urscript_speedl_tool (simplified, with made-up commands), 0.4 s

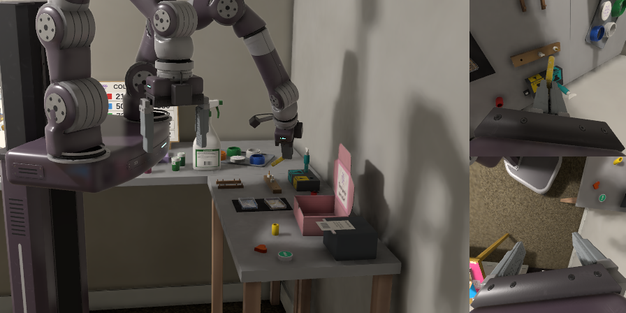R -107 281 1102, -1 100 0, 90 0 43, 94. L 162 468 1730, 12 86 50, 21 -52 83, 8. Base. Camera 1288, 0 27 96, 100 -1 0

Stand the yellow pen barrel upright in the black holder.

right: speedl(in_tool([0.000, 0.000, 0.000, 0.00, 0.00, 0.00]), a=5)
right: rq_move(0)
left: speedl(in_tool([-0.055, 0.037, -0.008, 0.00, -0.22, -0.71]), a=5)
left: rq_move(255)
set_base([0.000, 0.000, 0.000])
